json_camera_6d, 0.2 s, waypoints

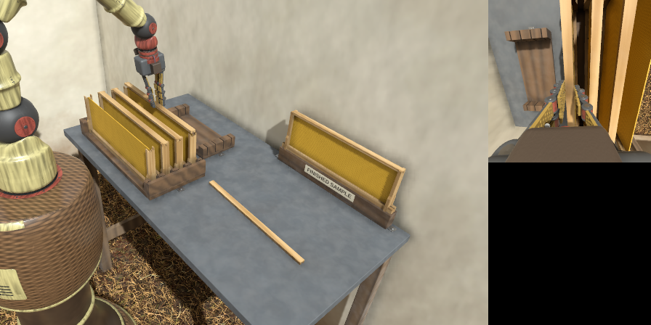R -320 -225 1473, 1 77 64, -75 43 -51, 18. Base. Camera 895, 8 -81 -58
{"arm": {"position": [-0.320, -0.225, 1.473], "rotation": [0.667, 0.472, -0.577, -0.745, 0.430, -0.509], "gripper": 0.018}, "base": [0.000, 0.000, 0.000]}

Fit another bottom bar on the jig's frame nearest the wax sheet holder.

{"arm": {"position": [-0.320, -0.221, 1.476], "rotation": [0.667, 0.472, -0.577, -0.745, 0.430, -0.509], "gripper": 0.008}, "base": [0.000, 0.000, 0.000]}
